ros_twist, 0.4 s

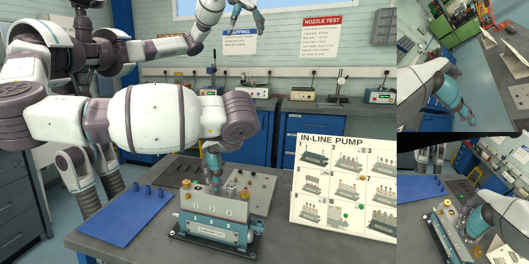R 687 -251 189, 0 0 -100, -53 85 0, 19, tips 21 37 153, 33 75 154, 9 77 155. L 637 371 631, -1 0 -100, -96 -27 1, 119, tips 21 14 152, 30 -130 154, 6 -130 154. Base. Camera 873 -817 540, -36 88 -32, 93 37 -3

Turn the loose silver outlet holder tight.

right_twist: {linear: {x: 0.000, y: 0.002, z: 0.000}, angular: {x: 0.00, y: 0.00, z: -0.66}}
right_gripper: {position: 0.001}
right_thumb: {thumb_x: 0.007, thumb_y: 0.045, thumb_z: -0.017}
right_index: {index_x: -0.003, index_y: -0.020, index_z: -0.007}
right_middle: {middle_x: -0.002, middle_y: -0.022, middle_z: -0.011}
left_twist: {linear: {x: 0.000, y: 0.000, z: 0.000}, angular: {x: 0.00, y: 0.00, z: 0.00}}
left_gripper: {position: 0.119}
left_thumb: {thumb_x: 0.000, thumb_y: 0.000, thumb_z: 0.000}
left_index: {index_x: 0.000, index_y: 0.000, index_z: 0.000}
left_middle: {middle_x: 0.000, middle_y: 0.000, middle_z: 0.000}
cmd_vel: {linear: {x: 0.000, y: 0.000}, angular: {z: 0.000}}
